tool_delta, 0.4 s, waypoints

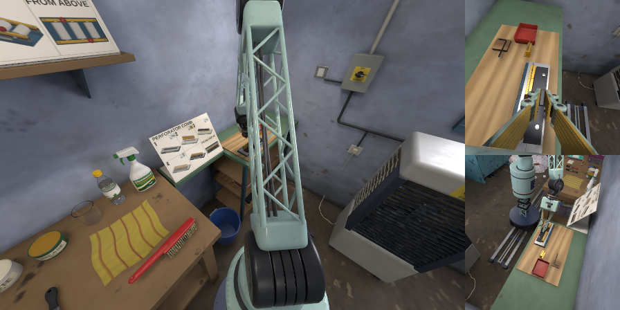R 170 679 933, 34 85 39, 76 0 -65, 11. Base. Camera 1600, 0 65 76, 100 0 0

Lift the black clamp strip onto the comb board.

R521501466500500500489 B500500500
